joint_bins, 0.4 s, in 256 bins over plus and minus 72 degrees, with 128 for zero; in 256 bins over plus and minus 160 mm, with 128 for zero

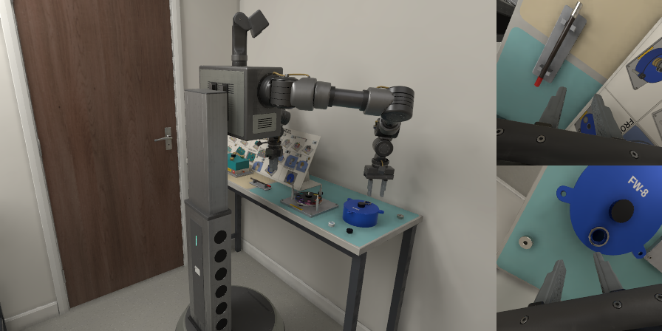R joints 87 53 -118 96 -60 -4 82, 475 -423 101, -1 0 -100, -77 64 1, 42. L joints 82 11 -119 120 -67 -21 129, 350 107 92, 0 0 -100, 93 38 0, 39. Torso joints 908. Base. Camera -753 -1141 639, 57 76 -30, 80 -60 1

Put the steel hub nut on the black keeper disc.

124 123 126 91 132 145 101 97 128 128 128 128 128 128 128 89 128 128 128 128
